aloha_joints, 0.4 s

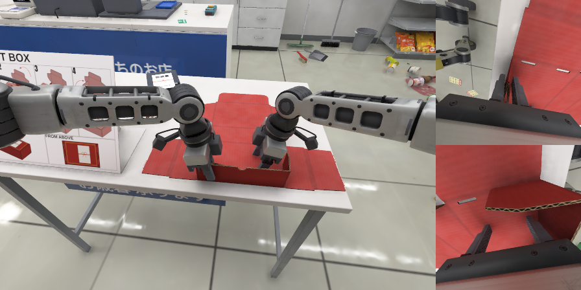R joints 82 20 -102 72 97 -63 -42, 510 -45 817, -1 24 -97, -100 -2 0, 75. L joints 79 33 -95 96 85 -69 -25, 444 75 838, 1 -21 -98, 100 3 0, 15. Torso joints 392. Base. Head 8 45. Camera 117 11 1268, 70 10 -71, 14 -99 0
[1.372, 0.569, -1.653, 1.671, 1.478, -1.210, -0.442, 0.14, 1.424, 0.345, -1.779, 1.253, 1.689, -1.097, -0.729, 0.68, 0.392, 0.000, 0.000, 0.000, 0.139, 0.787]

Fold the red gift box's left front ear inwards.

[1.395, 0.522, -1.622, 1.560, 1.526, -1.248, -0.516, 0.61, 1.396, 0.332, -1.788, 1.223, 1.681, -1.075, -0.745, 0.68, 0.391, 0.000, 0.000, 0.000, 0.137, 0.786]
